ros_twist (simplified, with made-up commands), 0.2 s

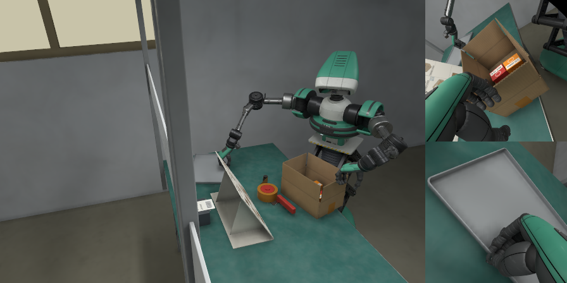R 575 -410 20, -17 12 -98, 79 -57 -21, 0, tips 17 41 124, 20 54 125, 3 51 124, -12 47 121, -27 51 109. L 567 322 218, 1 0 -100, 25 97 0, 40, tips 15 -19 124, 21 -74 126, 4 -74 125, -12 -75 121, -27 -77 110. Base. Camera 1767 699 1021, -62 -64 -45, -70 71 -5

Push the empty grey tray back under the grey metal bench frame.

right_twist: {linear: {x: 0.137, y: -0.101, z: 0.000}, angular: {x: 0.01, y: -0.02, z: 0.10}}
right_gripper: {position: 0.000}
right_thumb: {thumb_x: -0.006, thumb_y: -0.003, thumb_z: 0.005}
right_index: {index_x: 0.000, index_y: 0.000, index_z: 0.000}
right_middle: {middle_x: 0.000, middle_y: 0.000, middle_z: 0.000}
right_ring: {ring_x: 0.000, ring_y: 0.000, ring_z: 0.000}
right_little: {little_x: 0.000, little_y: 0.000, little_z: 0.000}
left_twist: {linear: {x: 0.000, y: 0.000, z: 0.000}, angular: {x: 0.00, y: 0.00, z: 0.00}}
left_gripper: {position: 0.040}
left_thumb: {thumb_x: 0.000, thumb_y: 0.000, thumb_z: 0.000}
left_index: {index_x: 0.000, index_y: 0.000, index_z: 0.000}
left_middle: {middle_x: 0.000, middle_y: 0.000, middle_z: 0.000}
left_ring: {ring_x: 0.000, ring_y: 0.000, ring_z: 0.000}
left_little: {little_x: 0.000, little_y: 0.000, little_z: 0.000}
cmd_vel: {linear: {x: 0.000, y: 0.000}, angular: {z: 0.00}}
